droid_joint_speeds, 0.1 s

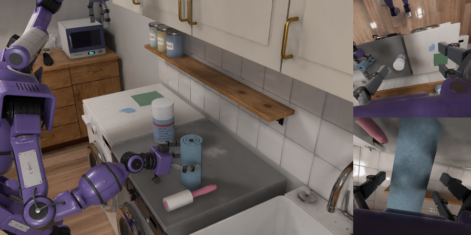R joints 10 50 21 116 -146 31 -160, 613 -449 118, 97 0 -26, 0 100 0, 128. L joints 167 62 -93 79 -46 115 -122, 480 91 557, 0 0 -100, 0 100 0, 128. Torso joints 420. Camera 61 -1403 880, 41 79 -47, 88 -47 -2

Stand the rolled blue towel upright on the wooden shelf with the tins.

[0.17, 0.04, -0.12, -0.17, -0.01, -0.03, -0.01, 0.00, 0.00, 0.00, 0.00, 0.00, 0.00, 0.00, 0.00, 0.00, 0.000]
